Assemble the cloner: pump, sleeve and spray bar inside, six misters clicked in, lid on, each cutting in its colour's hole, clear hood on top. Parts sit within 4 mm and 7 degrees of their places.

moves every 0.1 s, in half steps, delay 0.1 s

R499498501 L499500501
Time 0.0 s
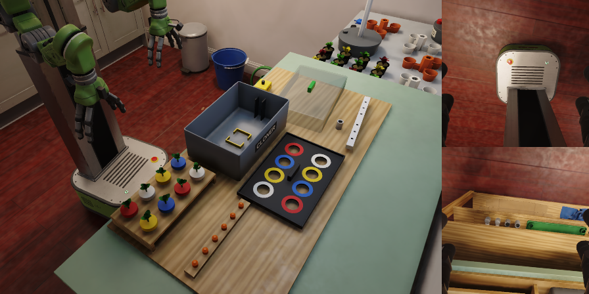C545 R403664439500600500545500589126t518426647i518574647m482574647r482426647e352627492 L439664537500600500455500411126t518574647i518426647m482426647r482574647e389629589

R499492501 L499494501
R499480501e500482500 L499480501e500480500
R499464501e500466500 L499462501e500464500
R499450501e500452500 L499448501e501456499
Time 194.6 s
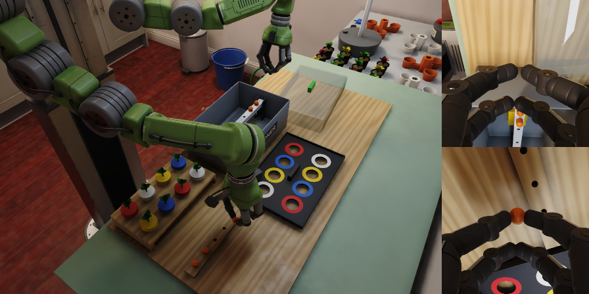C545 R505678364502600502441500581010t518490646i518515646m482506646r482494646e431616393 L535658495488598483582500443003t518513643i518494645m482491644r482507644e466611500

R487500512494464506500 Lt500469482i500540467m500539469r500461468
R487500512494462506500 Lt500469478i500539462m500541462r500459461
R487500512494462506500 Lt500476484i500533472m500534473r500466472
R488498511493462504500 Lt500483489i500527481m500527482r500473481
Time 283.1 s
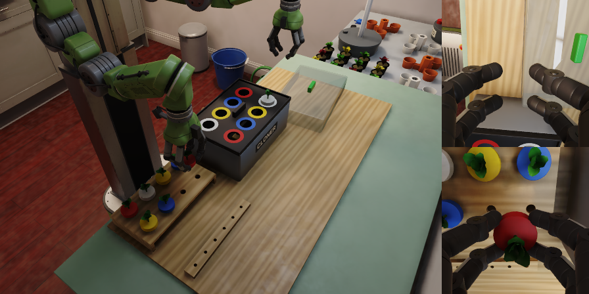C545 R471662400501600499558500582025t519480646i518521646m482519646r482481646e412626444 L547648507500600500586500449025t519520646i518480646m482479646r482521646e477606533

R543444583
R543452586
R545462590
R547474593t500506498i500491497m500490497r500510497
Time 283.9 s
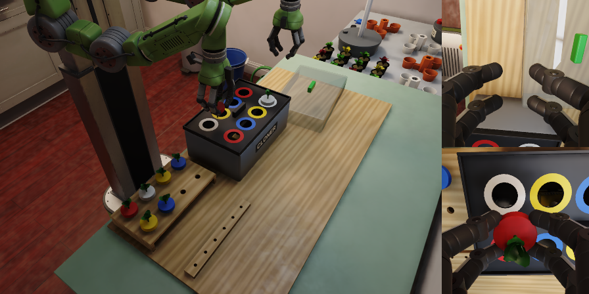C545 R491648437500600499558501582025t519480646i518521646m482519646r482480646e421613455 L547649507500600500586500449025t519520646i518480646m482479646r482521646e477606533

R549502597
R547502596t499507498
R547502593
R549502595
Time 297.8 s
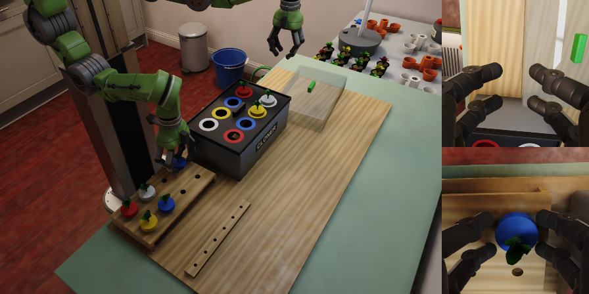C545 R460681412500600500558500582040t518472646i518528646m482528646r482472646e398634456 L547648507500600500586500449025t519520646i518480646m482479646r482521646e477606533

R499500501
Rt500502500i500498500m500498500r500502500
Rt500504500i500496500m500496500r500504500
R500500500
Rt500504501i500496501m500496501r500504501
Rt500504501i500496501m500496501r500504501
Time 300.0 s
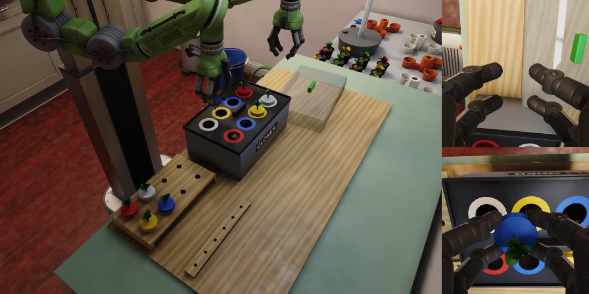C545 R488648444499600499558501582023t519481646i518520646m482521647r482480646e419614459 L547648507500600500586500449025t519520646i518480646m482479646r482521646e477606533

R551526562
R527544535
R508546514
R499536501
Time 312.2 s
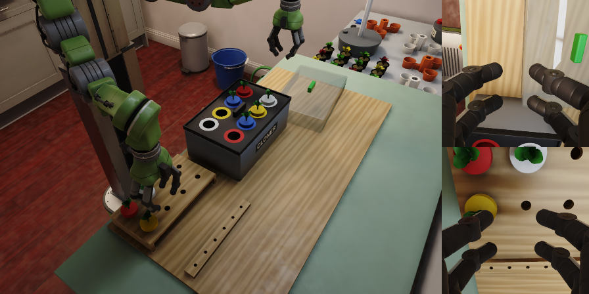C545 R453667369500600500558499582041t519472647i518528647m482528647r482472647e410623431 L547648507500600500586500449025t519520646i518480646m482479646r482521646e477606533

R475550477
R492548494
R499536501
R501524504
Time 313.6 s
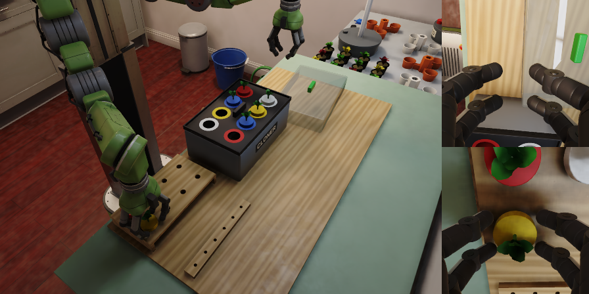C545 R446681362500600500558500582041t519472647i518528647m482528647r482472647e408627429 L547648507500600500586500449025t519520646i518480646m482479646r482521646e477606533

Re500460497
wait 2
Rt500503500i500497500m500497500r500503500
R496500501t500505500i500495500m500495500r500505500
Ri500495500m500495500r500505500
Rt500505500i500495500m500495500r500505500
Rt500505500i500495500m500495500r500505500
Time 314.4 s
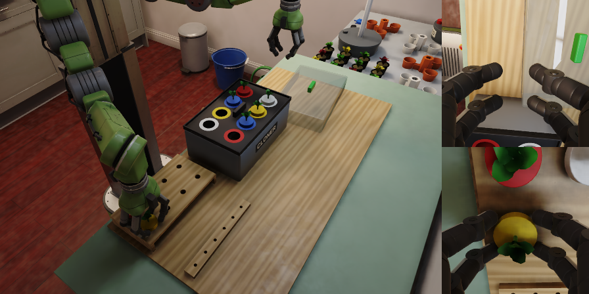C545 R446681362500600500558500582031t519476647i518523647m482523647r482477647e407627429 L547648507500600500586500449025t519520646i518480646m482479646r482521646e477606533

R500494503t499505500i500495500m500495500r500505500
R501468504t499501499i500498499m500497499r500502499
R505442511t500504498i500493497m500492497r500507497
R519432540t500508497i500488495m500487495r500512495
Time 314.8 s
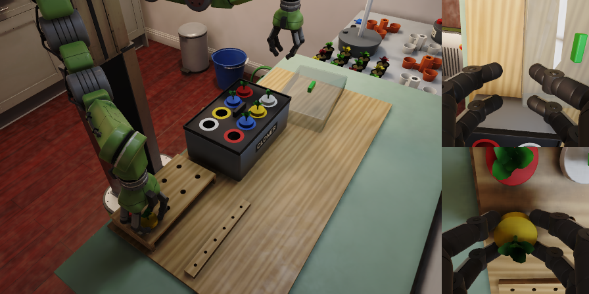C545 R447677363500600500558500582027t518479647i518521647m482521647r482479647e408627429 L547648507500600500586500449025t519520646i518480646m482479646r482521646e477606533

R535440572t500510497i500487496m500486495r500514495
R546452592m500487496r500513496
R551458597
R551462600
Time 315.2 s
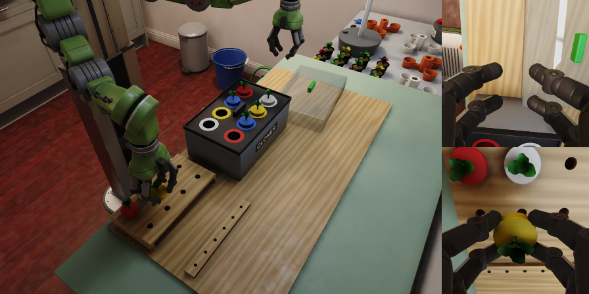C545 R454665377500600499558501582024t519480646i518520646m482520646r482480646e408624435 L547648507500600500586500449025t519520646i518480646m482479646r482521646e477606533

R553462602
R553464599503500500500
R551464597
R550464599
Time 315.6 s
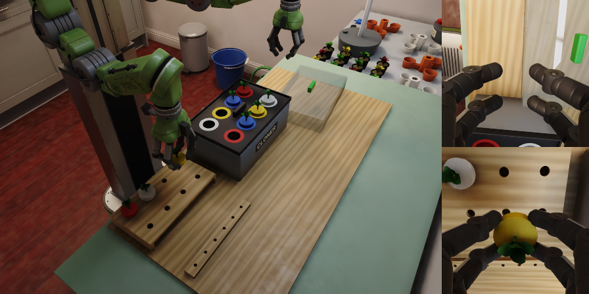C545 R464658395500600499558501582024t519480646i518520646m482520646r482480646e410622444 L547648507500600500586500449025t519520646i518480646m482479646r482521646e477606533

R551464600
R553470602
R553476602
R551486603
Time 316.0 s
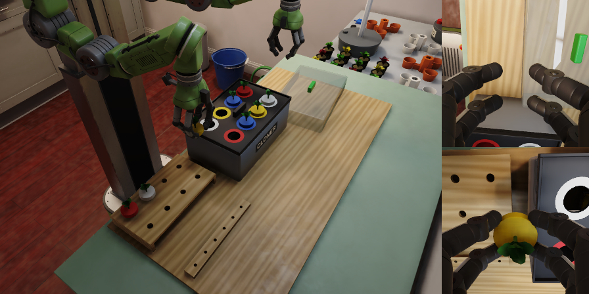C545 R476651418500600499558501582024t519480646i518520646m482520646r482480646e412617451 L547648507500600500586500449025t519520646i518480646m482479646r482521646e477606533

R551492603
R553500602
R550508596
R536524573
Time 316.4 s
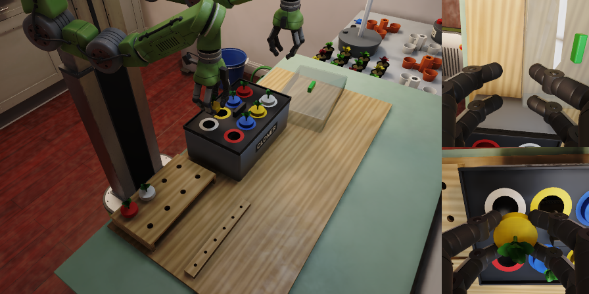C545 R488650440500600499558501582024t519480646i518520646m482520646r482480646e417615456 L547648507500600500586500449025t519520646i518480646m482479646r482521646e477606533

R522536546
R508538520
R500532506
R496526498
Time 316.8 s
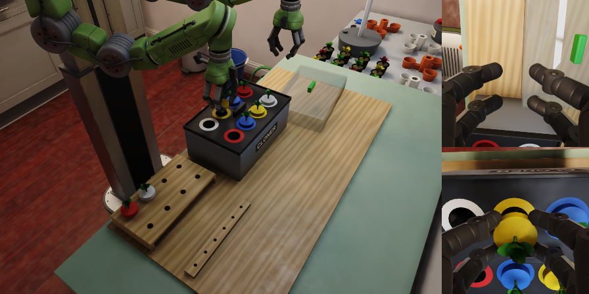C545 R493657448500600500558500582024t519480646i518520646m482520646r482480646e421620459 L547649508500600500586500449025t519520646i518480646m482479646r482521646e477606533

R496520498
R497516500
R497510500
R499504499
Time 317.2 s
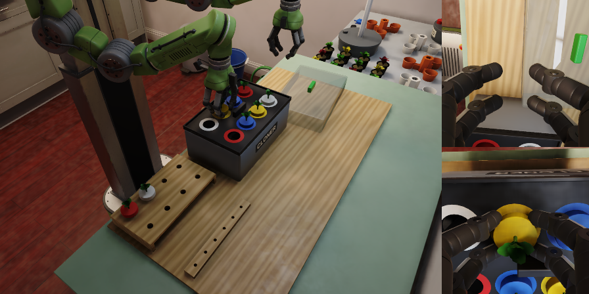C545 R492662448500600500558500582024t519480646i518520646m482520646r482480646e420624459 L547648507500600500586500449025t519520646i518480646m482479646r482521646e477606533

hold
hold
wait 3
R496498498
hold
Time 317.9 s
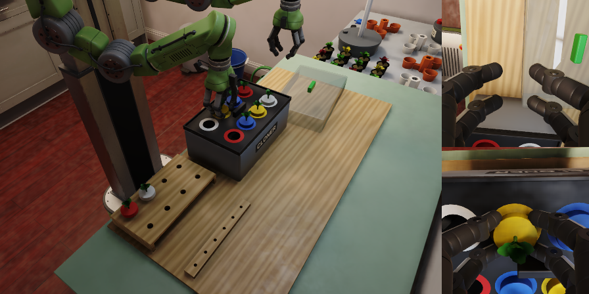C545 R492662448500600500558500582024t519480646i518520646m482520646r482480646e420625459 L547649507500600500586500449025t519520646i518480646m482479646r482521646e477606533

hold
R497500500
hold
Rt500506498i500491497m500490497r500509497
Rt500502499i500497499m500497499r500503499
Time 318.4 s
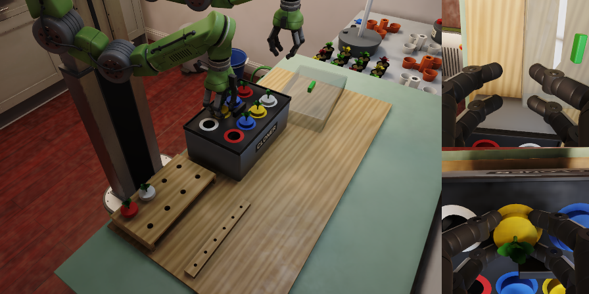C545 R492662448500600500558500582025t519480646i518520646m482520646r482480646e420625459 L547649507500600500586500449025t519520646i518480646m482479646r482521646e477606533

R497500500t500499500i500501500m500501500r500499500
Rt500499500i500501500m500501500r500499500
Rt500498500i500502500m500502500r500498500
Rt500498500i500502500m500502500r500498500
R497494500t500495500i500505500m500506500r500495500
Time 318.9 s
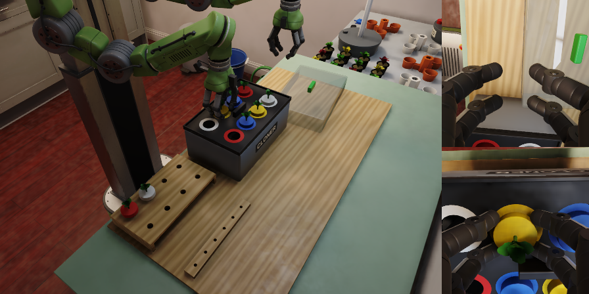C545 R492662448500600500558500582029t519478646i518522646m482522646r482478646e420625459 L547649507500600500586500449025t519520646i518480646m482479646r482521646e477606533

R497472500i500505500
R494446497
R481430480r500498500
R463432458t500499500
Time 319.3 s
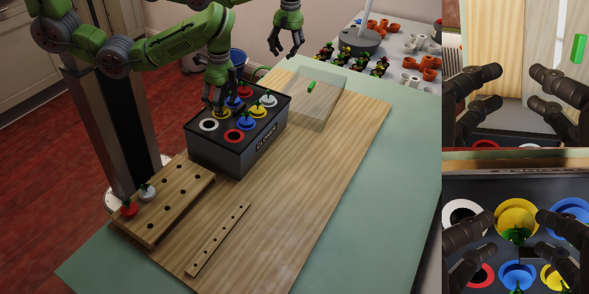C545 R492655447500600500558500582039t519473646i518527646m482528646r482473646e420621459 L547649507500600500586500449025t519520646i518480646m482479646r482521646e477606533

R445458436
R433484421
R428500413
R430502412
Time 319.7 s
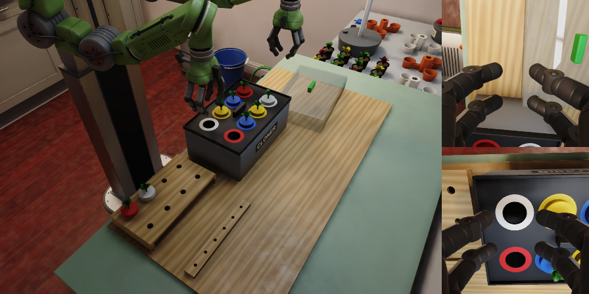C545 R480647434501600500558499582040t519472646i518528646m482528646r482472646e413613456 L547648507500600500586500449025t519520646i518480646m482479646r482521646e477606533

R431506414
R431510414
R430516415
R431522416
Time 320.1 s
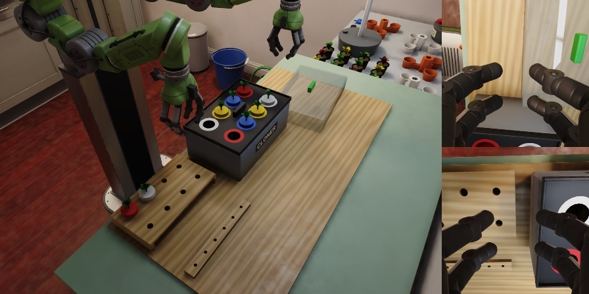C545 R466649415501600501558499582040t519472646i518528646m482528646r482472646e405613454 L547648507500600500586500449025t519520646i518480646m482479646r482521646e477606533

R433530418
R434536419
R435540421
R435540421
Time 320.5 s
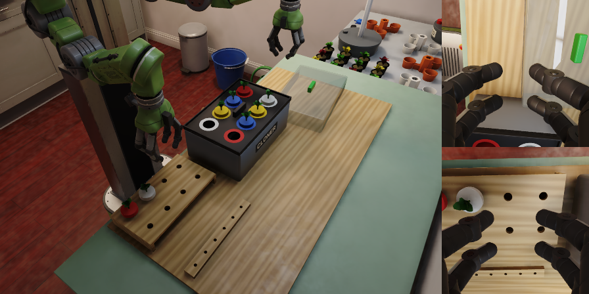C545 R453656398500600501558499582040t519472646i518528646m482528646r482472646e401617451 L547648507500600500586500449025t519520646i518480646m482479646r482521646e477606533

R434540422
R435540424
R435540424
R440542425
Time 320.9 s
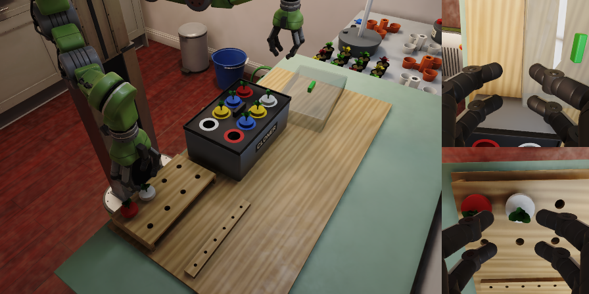C545 R439664382500600501558499582040t519472646i518528646m482528646r482472646e400621445 L547648507500600500586500449025t519520646i518480646m482479646r482521646e477606533

R457552449
R479556475
R493550496
R499536501
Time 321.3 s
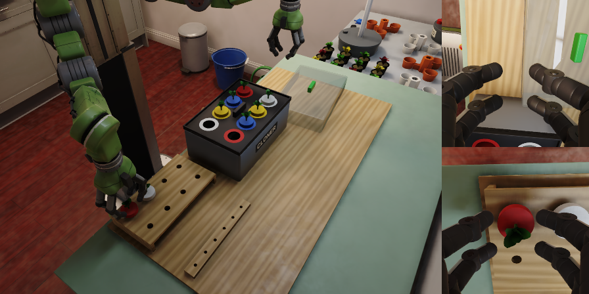C545 R432676372500600501558499582040t519472646i518528646m482528646r482472646e399625440 L547648507500600500586500449025t519520646i518480646m482479646r482521646e477606533

R500524503
R500516503
hold
R499502501
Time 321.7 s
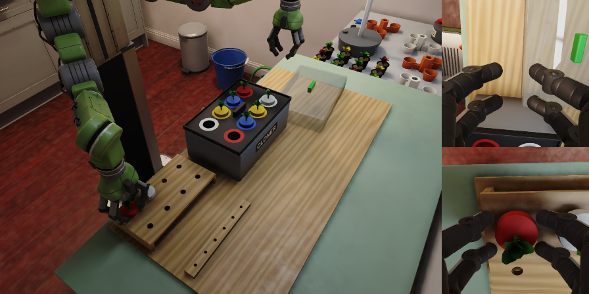C545 R432681372500600500558500582040t519472646i518528646m482528646r482472646e398627441 L547648507500600500586500449025t519520646i518480646m482479646r482521646e477606533

hold
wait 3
R500498503
hold
hold
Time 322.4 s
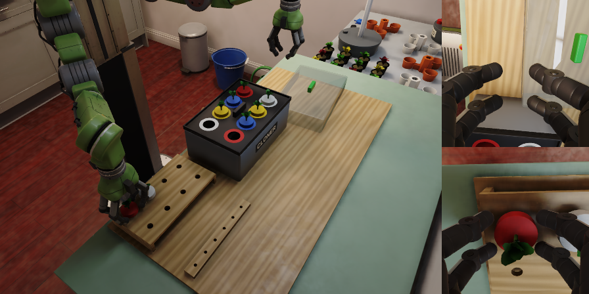C545 R432681372500600500558500582040t519472646i518528646m482528646r482472646e398628441 L547648507500600500586500449025t519520646i518480646m482479646r482521646e477606533

hold
R499500501t500505500i500495500m500495500r500504500
R500500503
R500500503t500505500m500495500r500504500
Rt500504500i500496500m500495500r500504500
Rt500504500i500496500m500495500r500504500
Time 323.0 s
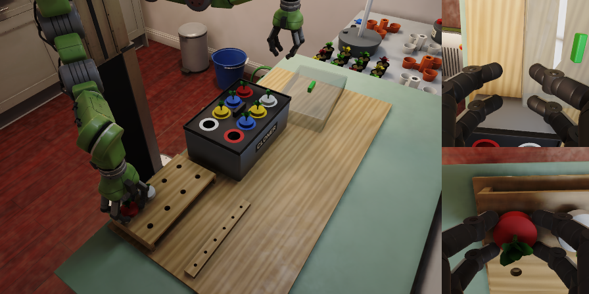C545 R432681372500600500558500582031t519477646i518524646m482523646r482476646e398628441 L547648507500600500586500449025t519520646i518480646m482479646r482521646e477606533

R499494501t499500500i500495500m500495500r500504500
R499472501i500501500m500501500r500504500
R503444506t500504499i500496499m500495499r500504499
R518422516t500509498i500491497m500490497r500509497
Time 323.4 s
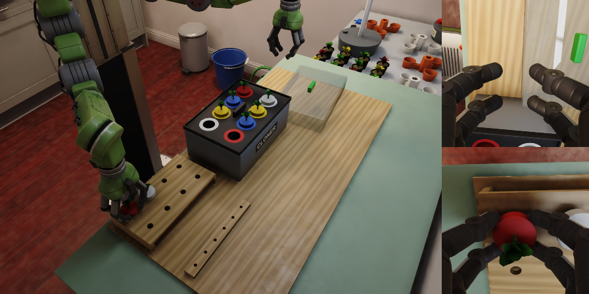C545 R432679372500600500558500582028t518477647i518521647m482521647r482478647e398627441 L547648507500600500586500449025t519520646i518480646m482479646r482521646e477606533

R536412529i500489497m500488496
R550412538t500508497i500488496m500488495r500510496
R560420545t500509497i500488496m500487495r500511496
R570434553i500488496r500512496
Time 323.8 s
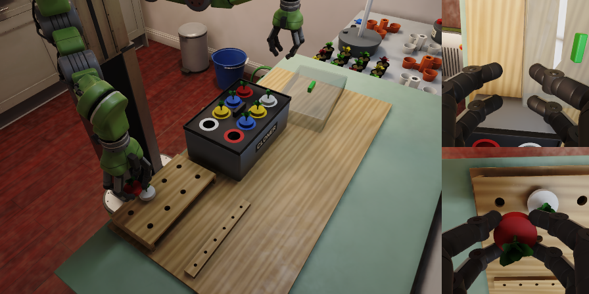C545 R439662377500600499558500582025t519480647i518520646m482520646r482480646e401620442 L547648507500600500586500449025t519520646i518480646m482479646r482521646e477606533

R576448557m500487496
R582468560
R583482561
R586492564
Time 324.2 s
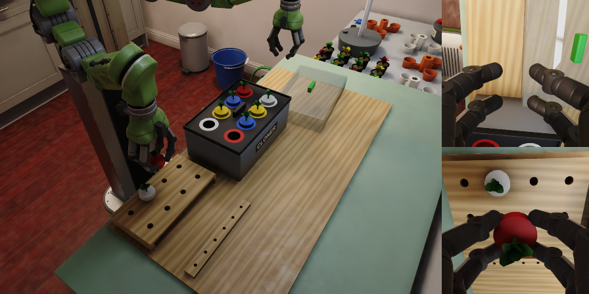C545 R455651389500600500558501582025t519480646i518520646m482520646r482480646e406614443 L547648507500600500586500449025t519520646i518480646m482479646r482521646e477606533

R586496564
R586498564
R586500564
R588500566
